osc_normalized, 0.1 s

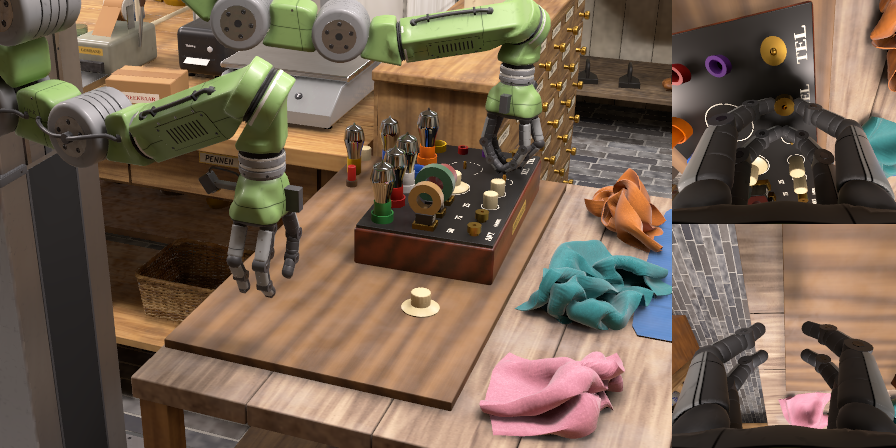R 472 -270 151, 0 0 -100, 0 100 0, 40, tips 18 -28 146, 18 28 146, -18 28 146, -18 -28 146. L 653 352 104, -1 -7 -100, 98 -17 0, 15, tips 19 16 145, 18 -16 146, -18 -7 146, -18 3 146. Base. Camera 1027 -1400 821, -34 84 -43, 93 37 0

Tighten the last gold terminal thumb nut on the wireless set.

[0.000, 0.000, 0.000, 0.000, 0.000, 0.000, 0.36, 0.000, 0.000, 0.000, 0.000, 0.000, 0.000, 0.000, 0.000, 0.000, 0.000, 0.000, 0.000, 0.000, 0.000, 0.000, 0.000, 0.000, 0.000, 0.95, 0.000, 0.025, 0.007, 0.000, -0.038, 0.006, 0.000, -0.045, 0.013, 0.000, 0.044, 0.013, 0.000, 0.000, 0.000]
